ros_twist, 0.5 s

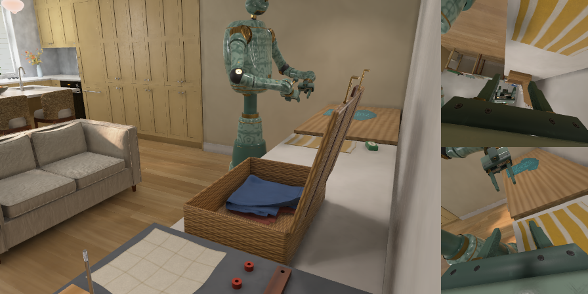R 357 -122 1080, 1 87 -49, 99 -8 -13, 60. L 359 100 1070, 0 -81 -58, 100 1 0, 60. Base. Camera 939 -2135 1405, -47 83 -30, 87 49 -1

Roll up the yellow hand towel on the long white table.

right_twist: {linear: {x: 0.002, y: -0.029, z: -0.019}, angular: {x: -0.19, y: -0.21, z: 0.15}}
right_gripper: {position: 0.060}
left_twist: {linear: {x: 0.000, y: 0.000, z: 0.000}, angular: {x: 0.00, y: 0.00, z: 0.00}}
left_gripper: {position: 0.060}
cmd_vel: {linear: {x: 0.000, y: 0.000}, angular: {z: 0.000}}
